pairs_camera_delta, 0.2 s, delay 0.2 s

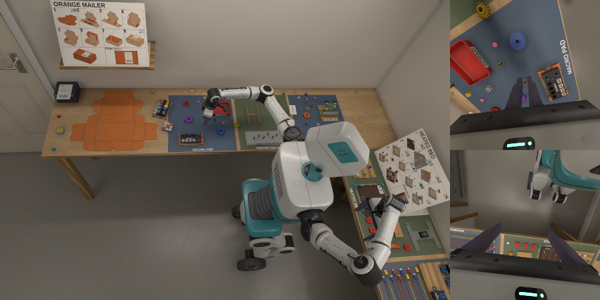R 631 339 1423, -10 50 86, -8 -86 50, 128. L -115 -168 1854, -22 47 85, -22 83 -51, 14. Base. Camera 2394, 10 -51 -86

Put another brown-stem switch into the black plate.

R: position x=+0 y=+0 z=+0 rotation rx=-0.1 ry=+0.1 rz=+0.0 | L: position x=-98 y=+42 z=-37 rotation rx=+1.4 ry=-7.6 rz=-11.1 grip=-14
